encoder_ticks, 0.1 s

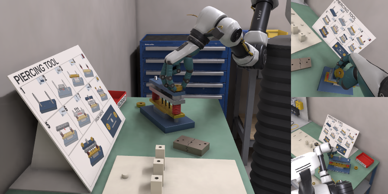R joints 32 -3 87 -29 -91 39, 567 -280 1005, 1 0 -100, 70 -71 1, 23, tips 5 27 123, 26 60 124, 6 69 126, -10 40 58, -21 40 52. Torso joints 426. Base. Camera 1341 158 1263, -77 -56 -31, -58 81 -2
2417,2010,3041,1721,1014,2489,23,5,27,123,26,60,124,6,69,126,-10,40,58,-21,40,52,426,0,0,2048

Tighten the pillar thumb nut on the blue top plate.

2418,2015,3041,1719,1007,2493,8,14,42,120,24,55,122,6,58,122,-9,40,58,-21,40,53,426,0,0,2048
